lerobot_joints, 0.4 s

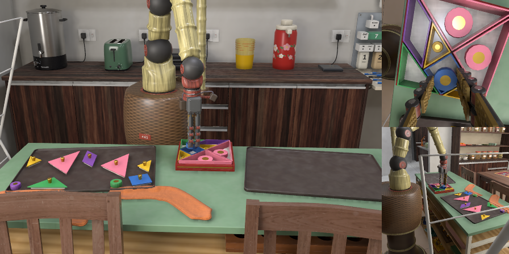R joints -40 16 25 110 0 29 96, 397 310 81, -1 -1 -100, 83 56 -1, 43. Torso joints 215. Base. Camera 1719 811 675, -87 -33 -36, -36 93 0
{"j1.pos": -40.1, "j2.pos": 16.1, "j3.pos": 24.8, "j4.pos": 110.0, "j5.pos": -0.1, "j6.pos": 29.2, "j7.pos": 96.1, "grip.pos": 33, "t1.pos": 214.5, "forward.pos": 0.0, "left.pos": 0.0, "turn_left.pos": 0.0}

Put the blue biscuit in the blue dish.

{"j1.pos": -40.3, "j2.pos": 16.4, "j3.pos": 25.2, "j4.pos": 110.1, "j5.pos": -0.2, "j6.pos": 28.0, "j7.pos": 96.8, "grip.pos": 31, "t1.pos": 214.6, "forward.pos": 0.0, "left.pos": 0.0, "turn_left.pos": 0.0}
